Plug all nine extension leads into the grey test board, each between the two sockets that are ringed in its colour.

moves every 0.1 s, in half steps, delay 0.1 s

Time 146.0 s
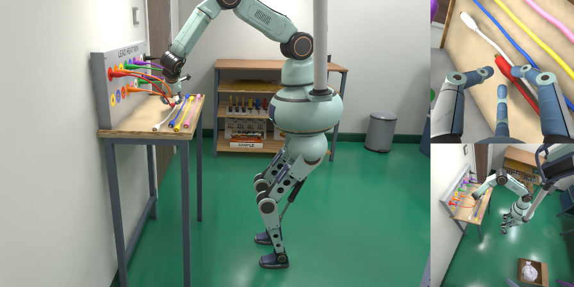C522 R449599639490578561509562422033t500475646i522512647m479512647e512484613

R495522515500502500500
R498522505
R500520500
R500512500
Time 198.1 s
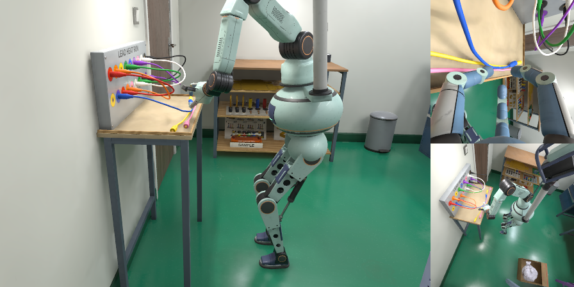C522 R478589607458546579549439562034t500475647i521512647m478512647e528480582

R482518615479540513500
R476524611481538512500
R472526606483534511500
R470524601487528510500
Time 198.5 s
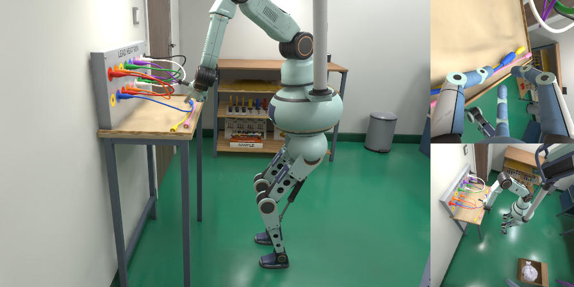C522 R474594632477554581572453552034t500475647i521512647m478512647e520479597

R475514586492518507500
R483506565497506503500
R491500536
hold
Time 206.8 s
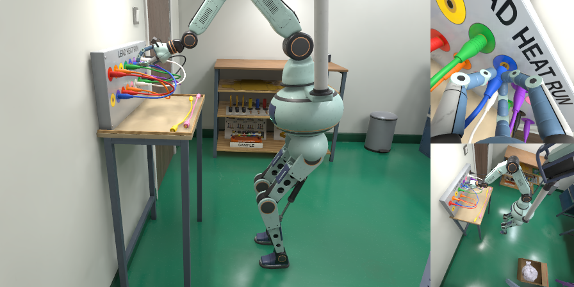C522 R415553631409541498484470594011t500481646i506503644m488509646e528462630

hold
R483504500
R504504498
R523504499
R526504500t500524487i476486479m526481479
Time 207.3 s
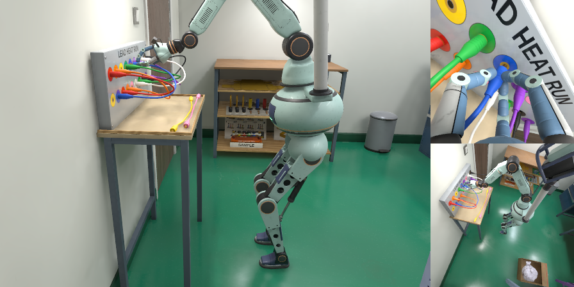C522 R415553631409541498484470594012t500481646i506503644m488509646e529461630

Rt500518491i481489485m520484485
hold
hold
R493496499t500519491
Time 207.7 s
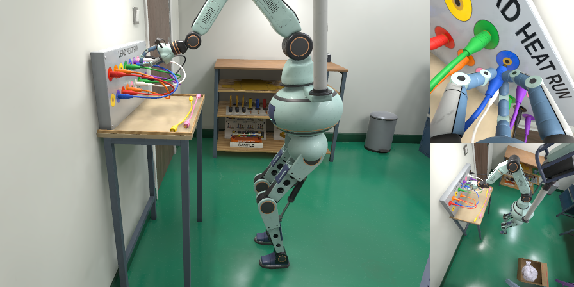C522 R419554631409541498485470594012t500481646i506504645m488510646e530460630

R487490499
R487492499
R489500500
R490504502
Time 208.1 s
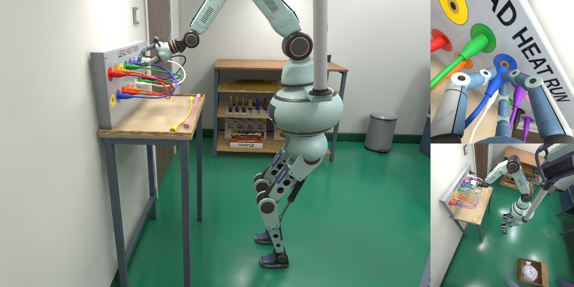C522 R416552630409541498485470594012t500481646i506503645m488510646e530460630

R490504502
R490504502
R487502499t500522489i478488483m523483483
R483502500t500524487i476487480m526481480
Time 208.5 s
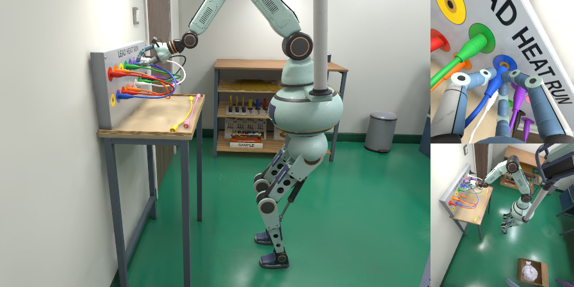C522 R415553631409541498484470594012t500480646i506503644m488509646e529461630

R478502500t500527485i474485477m529480477
Rm530481476
Ri475486478
hold
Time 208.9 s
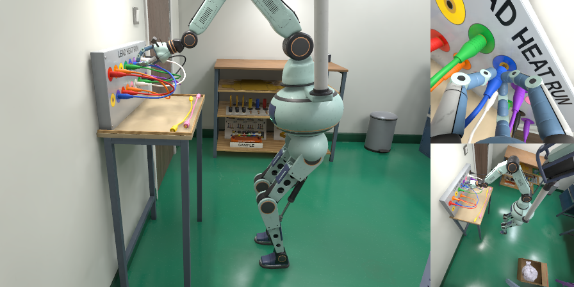C522 R415553631409541498484470594011t500481646i505503644m487509646e529462630

hold
R497502499
R513502499
R520504501
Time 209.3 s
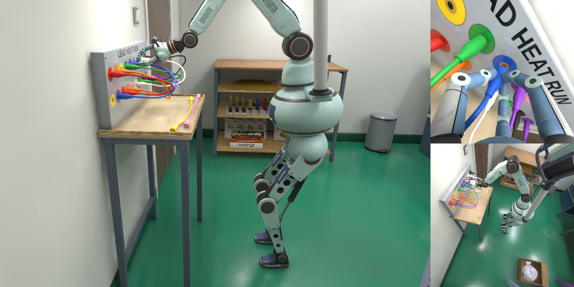C522 R415553630409541498484470594011t500481646i506503644m488510646e529461630

R523500499t500521489i480488484m523483483
R515500500t500519490i482490486m520484485
Rt500519491
hold
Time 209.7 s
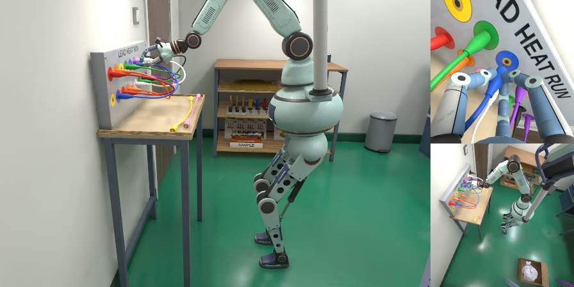C522 R419553631409541498485470594011t500481646i506503644m488510646e531460630

hold
hold
R491498499500498500500
R481498501501498502500
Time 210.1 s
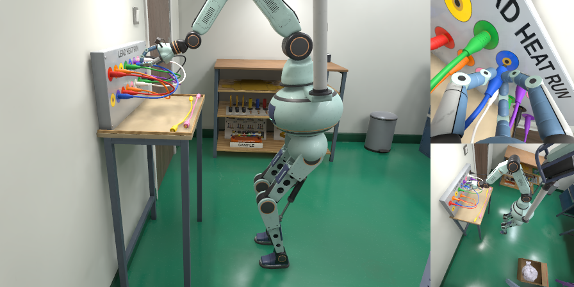C522 R419553630409541498484470594012t500481647i506503644m488510646e531460630

R481498501
R487500501
R492502501
R493504503
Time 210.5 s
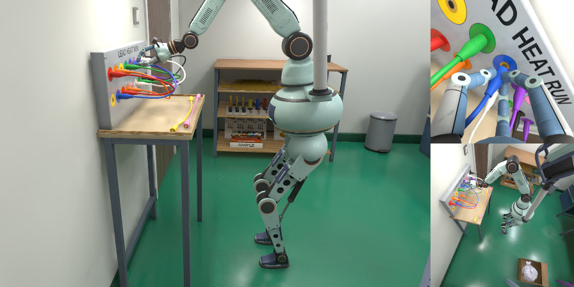C522 R415553631408540497484469594012t500481647i506503644m488510646e529461630

R490504502
R487502501
R485500500t500522488i479489483m523482482
R483500500t500525487i477487481m526481480
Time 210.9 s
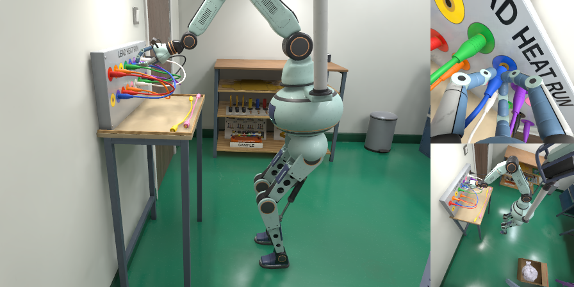C522 R414554631408540497484469594011t500480647i505503644m488509646e528462630

Rt500527485i474486478m529479477
Rt500527484i475486478
hold
hold
R492502501
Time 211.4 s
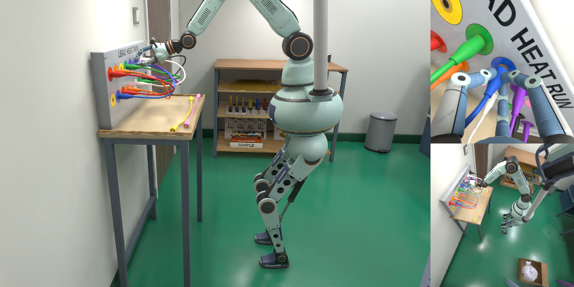C522 R413553631408540497484469594011t500481646i505503644m488509646e527463630

R491502504
R484502504
R477502503
R473504502500500500500
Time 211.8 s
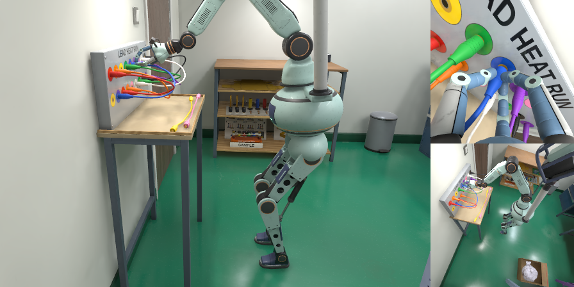C522 R413553631408540497484469594011t500481646i505503644m488509646e527463630

R470506501t500526485m530481476
R475504502
R470506501
hold
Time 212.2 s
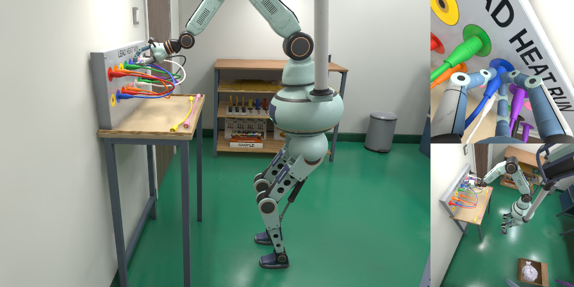C522 R411553631409540497483469594011t500481646i505502643m488509646e526464630

hold
R486502502t500521490i481490486m523485484
R496500500t500507497i493496496m509495496
R496498500t500499500i501500500m499500500
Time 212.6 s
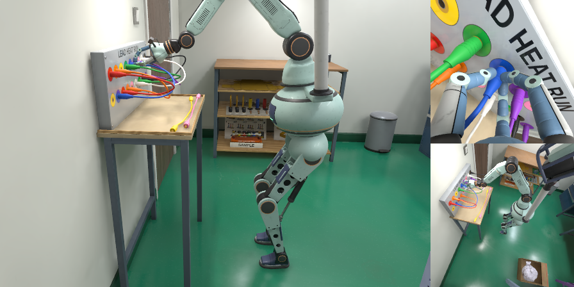C522 R411553631409541497483469594011t500480646i505502643m488509645e527463630

R496494502t500497500i503501500m498501500
R509470501t500495500i504503500m496502500
R525448498t500492500i515509502m492504500
R540446492502496499500t500494500i515509503
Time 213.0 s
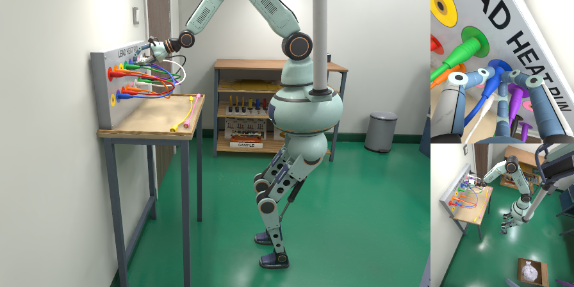C522 R412551631408540497484469594016t500477646i507503643m485510646e529461630

R548460485501492497500t500499500
R563476470503486497500i507504502m497501500
R583490453505478496500
R594504444506472493500
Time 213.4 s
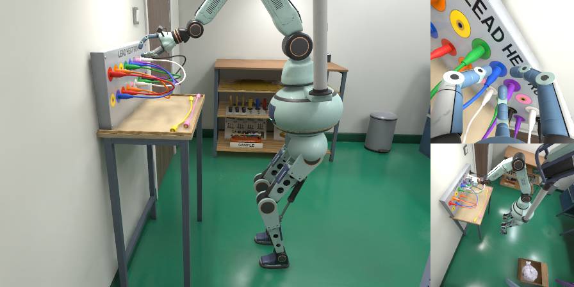C522 R423541627409541492478468592036t500473646i521512646m478514646e540453630

R596516439506468493500i501501500
R593528436506466493500
R588536436506466493500
R585544433506464493500
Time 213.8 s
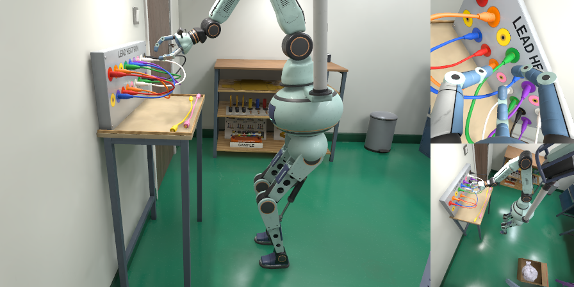C522 R443544614415546475457465583037t500473646i522513646m477514646e551447629

R581550435508464493500
R576556432508462493500
R570560428507460495500
R560568426507460495500
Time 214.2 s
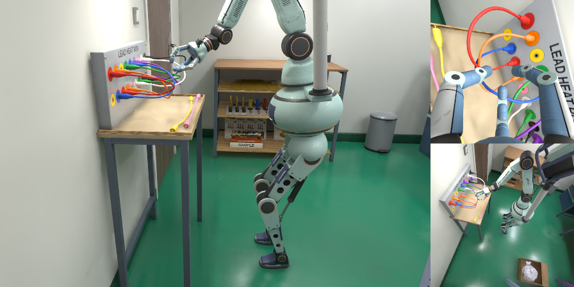C522 R461554599426551457435463567037t500473646i523513646m477514646e551447628

R549572424509460494500
R538578424509460496500
R527582422507460497500
R508584423507460497500
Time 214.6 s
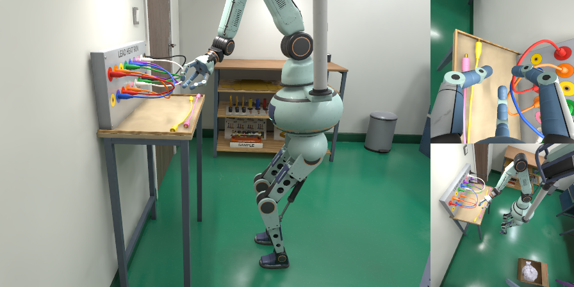C522 R473570582443557441418462543037t500473646i523513646m477514646e540453624

R490586428508462499500
R480578446508470499500
R477568464506478500500
R474554489502488499500
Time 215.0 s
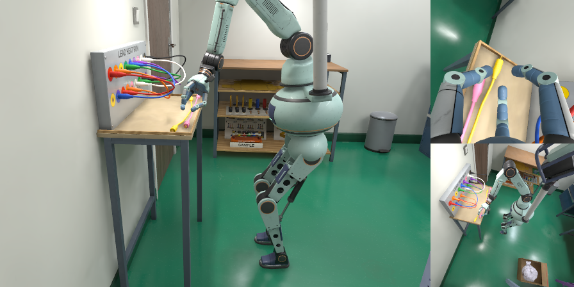C522 R473589567461561431409462517037t500473646i523513646m477514646e524467617

R474544506500496500500
R483524511
hold
hold
